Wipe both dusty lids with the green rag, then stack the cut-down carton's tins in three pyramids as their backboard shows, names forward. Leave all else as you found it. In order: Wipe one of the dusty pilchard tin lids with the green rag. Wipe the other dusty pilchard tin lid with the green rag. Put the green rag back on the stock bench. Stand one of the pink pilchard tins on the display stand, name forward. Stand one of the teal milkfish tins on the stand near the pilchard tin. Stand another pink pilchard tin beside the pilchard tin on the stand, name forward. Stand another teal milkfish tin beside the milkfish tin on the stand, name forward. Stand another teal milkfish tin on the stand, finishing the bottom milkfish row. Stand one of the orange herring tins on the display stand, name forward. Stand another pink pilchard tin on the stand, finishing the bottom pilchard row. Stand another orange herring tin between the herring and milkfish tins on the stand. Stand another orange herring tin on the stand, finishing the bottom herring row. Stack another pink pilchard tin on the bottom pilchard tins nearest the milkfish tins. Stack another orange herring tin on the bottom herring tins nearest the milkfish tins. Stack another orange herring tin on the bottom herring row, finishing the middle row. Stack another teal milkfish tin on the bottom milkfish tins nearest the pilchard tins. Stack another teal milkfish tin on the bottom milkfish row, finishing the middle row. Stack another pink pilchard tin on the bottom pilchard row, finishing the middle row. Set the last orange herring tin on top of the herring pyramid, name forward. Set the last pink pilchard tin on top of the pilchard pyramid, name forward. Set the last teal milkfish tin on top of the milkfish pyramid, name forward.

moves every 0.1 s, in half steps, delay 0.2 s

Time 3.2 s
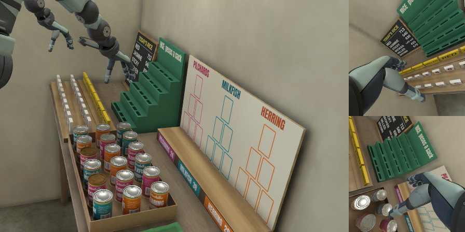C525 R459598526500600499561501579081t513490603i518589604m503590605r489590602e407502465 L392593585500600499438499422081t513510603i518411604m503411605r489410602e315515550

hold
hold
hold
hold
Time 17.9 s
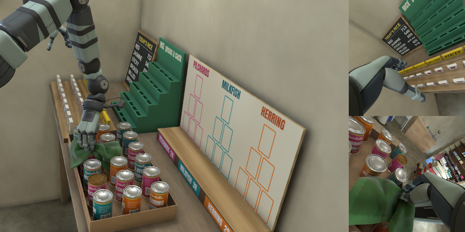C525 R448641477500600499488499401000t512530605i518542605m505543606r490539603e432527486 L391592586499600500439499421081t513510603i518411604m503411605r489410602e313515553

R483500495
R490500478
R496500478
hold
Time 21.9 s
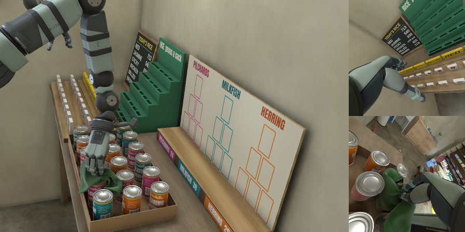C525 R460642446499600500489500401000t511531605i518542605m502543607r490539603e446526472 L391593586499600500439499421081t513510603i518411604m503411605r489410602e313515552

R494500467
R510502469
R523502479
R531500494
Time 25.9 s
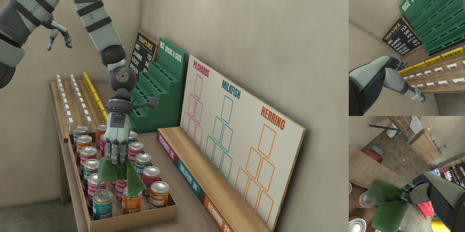C525 R478617425499600500504500400000t511531605i518542605m502543606r490539603e439510457 L391593586499600500439499421081t513510603i518411604m503411605r489410602e313515553

R575514422498476498500
R570534430498476498500
R551564449500478500500
R529592470500478500500
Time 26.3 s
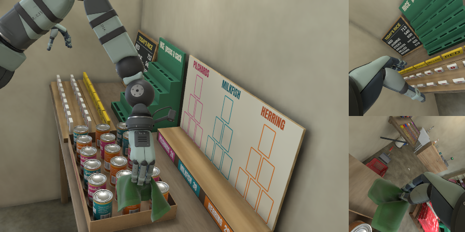C525 R495618409500600500521500402000t511531605i518542605m502543606r490539603e448515449 L391592585499600500439499421081t513510603i518411604m503411605r489410602e313515552

R510608490500480498500
R500610498500484498500
R496600501
R496588501
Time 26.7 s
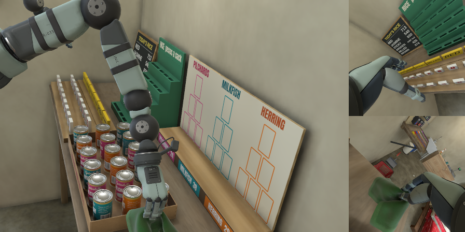C525 R503639401499600500537500407000t511531605i518542605m502542606r490539603e460529444 L391592585499600500439499421081t513510603i518411604m503411605r489410602e313515553

R498566500
R498548500
R498538500
R496532501500498500500
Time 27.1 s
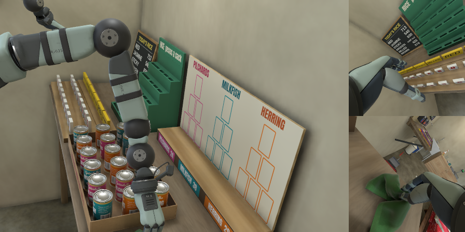C525 R503656401500600500539500408000t511531605i518542605m502542606r490539603e467545443 L391592585499600500439499421081t513510603i518411604m503411605r489410602e313515553

R496518501
hold
hold
hold
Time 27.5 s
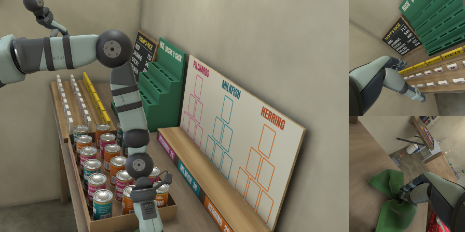C525 R503662401500600499539500408000t511531605i518542605m502542606r490539603e468551443 L391592585499600500439499421081t513510603i518411604m503411605r489410602e313515553

R498496500t505532483i497482491m502491494r499503501
R498494500t503509496i499503500m501508499r498516503
Rt501480501i500528502m500527500r498531502
Rt501469500i500532500m499530500r500534499
R498498498t501467499i499526498m500523499r501523497
Rt500482498i499515497m500513498r502510497
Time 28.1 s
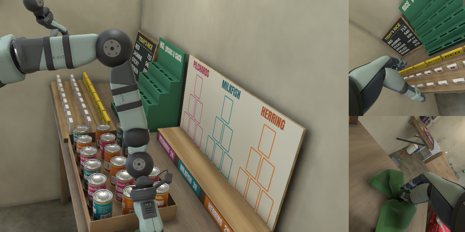C525 R503661401500600500539500408008t512530604i518550607m504552606r488554605e468550443 L391592585499600500439499421081t513510603i518411604m503411605r489410602e313515552

Rt500495499i499506499r501504499
Rt501500501
Rt500501500
hold
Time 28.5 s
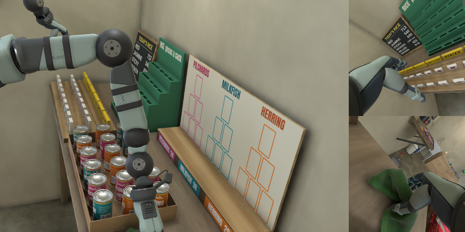C525 R503661401500600500539500408064t512500604i517577605m503577605r489576602e468550443 L391592585499600500439499421081t513510603i518411604m503411605r489410602e313515553

R498482500
R498458498
R496426499
R496400501
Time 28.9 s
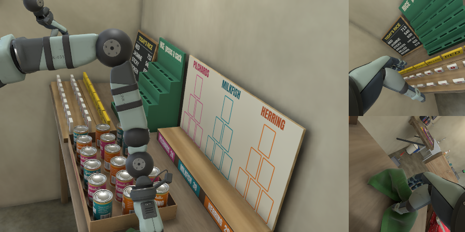C525 R503660401500600499539500408063t513502604i517577605m503578605r489577603e468549443 L391592585499600500439499421081t513510603i518411604m503411605r489410602e313515553

R493390518
R492398542500496500500
R492428575500480500500
R491464602500458500500
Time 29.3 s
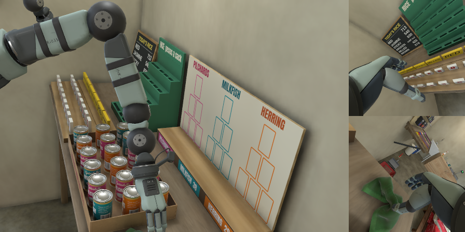C525 R503642402500600500540500408063t513502604i517577605m503578605r489577603e462533444 L391592585499600500439499421081t513510603i518411604m503411605r489410602e313515553

R490490618500444500500
R489500622502438500500
R489502620502438500500
R488500618500436500500
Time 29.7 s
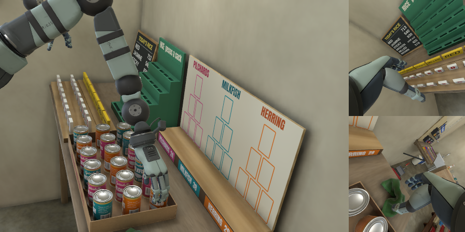C525 R501632422500600500562500422063t513501604i517577605m503578605r489577603e453523453 L391593586499600500439499421081t513510603i518411604m503411605r489410602e313515553

R489504614500442500500
R490510608502450500500
R491520581502464500500
R494530544500482500500
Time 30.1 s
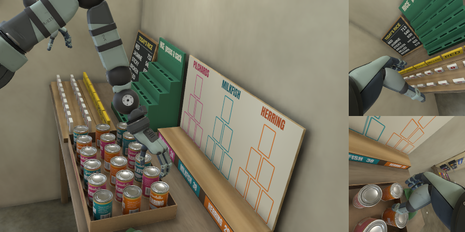C525 R499633447500600500590500457063t513501604i517577605m503578605r489577603e448521463 L391592585499600500439499421081t513510603i518411604m503411605r489410602e313515552

R497528517
R501516504
R500506500
hold
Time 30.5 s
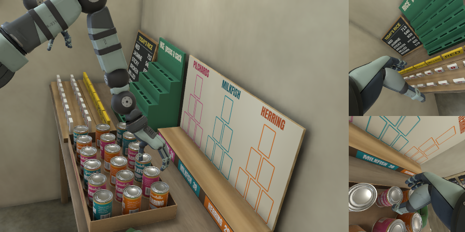C525 R498638459500600500596500472063t513501604i517577605m503578605r489577603e448525468 L391593586499600500439499421081t513510603i518411604m503411605r489410602e313515552

hold
hold
hold
hold
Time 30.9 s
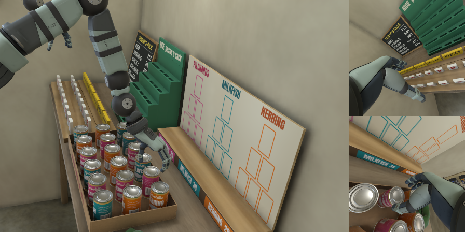C525 R498639459500600500596500472063t513501604i517577605m503578605r489577603e448526469 L391592586499600500439499421081t513510603i518411604m503411605r489410602e313515552

hold
R499498496
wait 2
R498502498t500502500r500501500
R496512501500498500500t500506500i500497500m500496500r500497500
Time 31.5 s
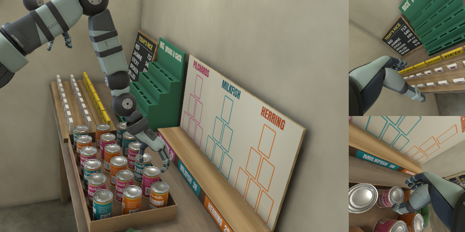C525 R498639459500600500596500472063t513501604i517577605m503578605r489577603e448526468 L391592586499600500439499421081t513510603i518411604m503411605r489410602e313515552

R496524501t500507500i500495500m500495500
R498534500500498500500t500507500m500495500r500496500
R498538498t500506500i500495500m500495500r500496500
R498536498t500505500i500495500m500495500r500496500
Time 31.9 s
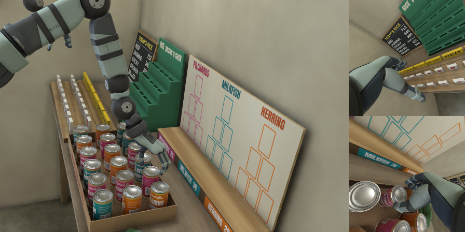C525 R498642459500600500596500473056t513506604i517575605m503575605r489575603e450528469 L391592586499600500439499421081t513510603i518411604m503411605r489410602e313515552

R500528498t500500501i500495500m500495500r500496500
R500516498i500495500m500501500r500496500
R498506498t500506500i500499500m500499500r500494500
Rt501517498i500495500m500498500
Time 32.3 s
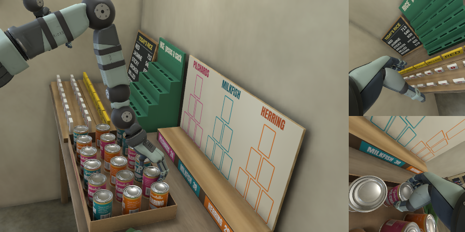C525 R498650459500600500596500473049t513508604i517569605m503570605r489570603e452535471 L391592586499600500439499421081t513510603i518411604m503411605r489410602e313515552

Rt501525495i500490499m500494499
Rt501524495i500488498m500493499
Rt501523495i500486498m500491498r500498499
R500496498r501496499
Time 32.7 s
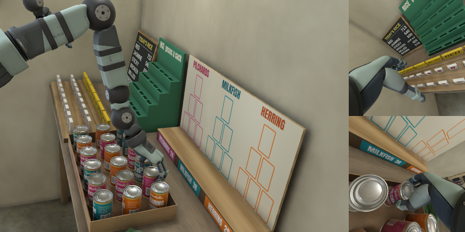C525 R498650459500600500596500473046t513512604i518569605m503571605r489565603e453536471 L391592586499600500439499421081t513510603i518411604m503411605r489410602e313515552

R498478498
R498454498
R498422498500494498500
R498402502500486498500
R499394518500472500500
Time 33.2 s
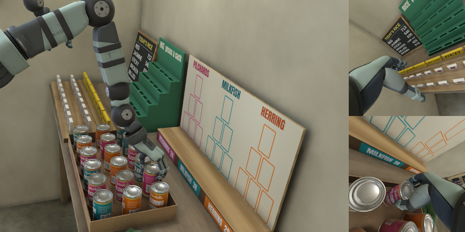C525 R498646459500600500596500473045t513512604i518569605m503570605r490564602e451532470 L391593586499600500439499421081t513510603i518411604m503411605r489410602e313515552

R501406538500460502500
R507438570500452500500
R514472595500450500500
R517492611500450500500
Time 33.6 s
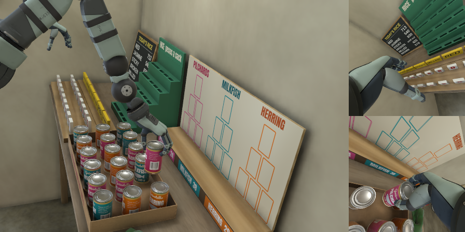C525 R498626463500600500600500492045t513512604i518569605m503570605r490564602e442515462 L391592585499600500439499421081t513510603i518411604m503411605r489410602e313515552

R515498611500450500500
R515498609500448500500
R515498607500448500500
R522508602500450500500
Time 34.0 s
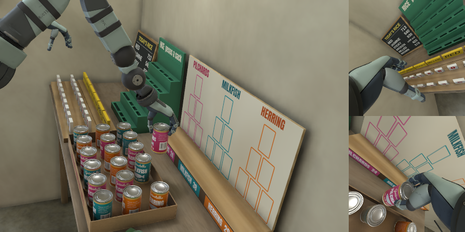C525 R502623485500600500596500528045t513512604i518569605m503570605r490564602e441515464 L391593586499600500439499421081t513510603i518411604m503411605r489410602e313515553

R534522593500454498500
R546540571500464500500
R552550547502476500500
R543544524
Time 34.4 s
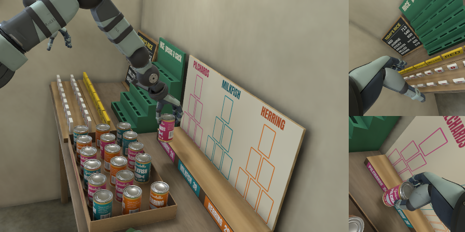C525 R507625507500600499580500560045t513512604i518569605m503570605r490564602e447524469 L391592585499600500439499421081t513510603i518411604m503411605r489410602e313515552

R531530510
R515514505
R504504501500500498500
R498498500
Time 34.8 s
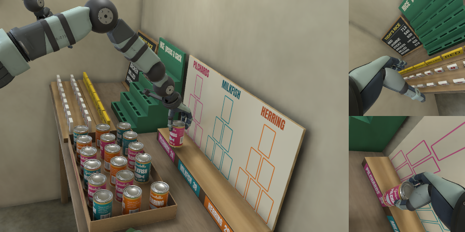C525 R517635514500600500573500568045t513512604i518569605m503570605r490564602e454538471 L391593586499600500439499421081t513510603i518411604m503411605r489410602e313515552

hold
hold
hold
R507498505
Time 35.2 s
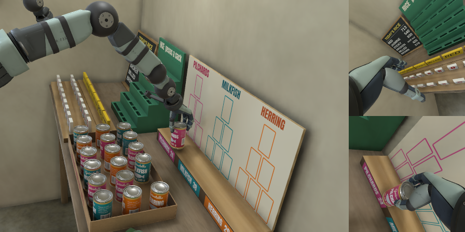C525 R518636514500600500573500569045t513512604i518569605m503570605r490564602e455539471 L391592586499600500439499421081t513510603i518411604m503411605r489410602e313515552

R516498511
R521502512502500502500
R516506509
R509510502500500500500
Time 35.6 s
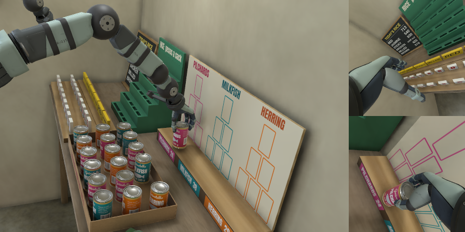C525 R520636516500600500573500568045t513512604i518569605m503570605r490564602e455541471 L391592586499600500439499421081t513510603i518411604m503411605r489410602e313515552

R502510500
R498506498
hold
hold
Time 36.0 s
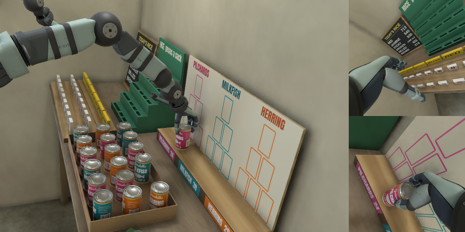C525 R522639517500600500573500568045t513511604i518569605m503570605r490564602e457545471 L391592586499600500439499421081t513510603i518411604m503411605r489410602e313515552

hold
Rt500518497i499490499m501494499r500498500
R496496501t500506500i500496500m500498500r500499500
Rt500499500i500501500m500501500r500501500
R498496498
Ri500501500m500501500r500502500
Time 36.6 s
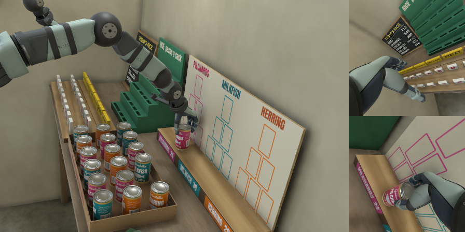C525 R522639517500600500573500568046t513511604i518569605m503570605r490564602e457546471 L391592586499600500439499421081t513510603i518411604m503411605r489410602e313515552

Rt500500499i500501500m500501500
Rt500498500i500503500m500503500r500503500
Rt500492500i500506500m500506500r500508500
Rt500491500i500507500m500507500r500511500
Rt500494500i500504500
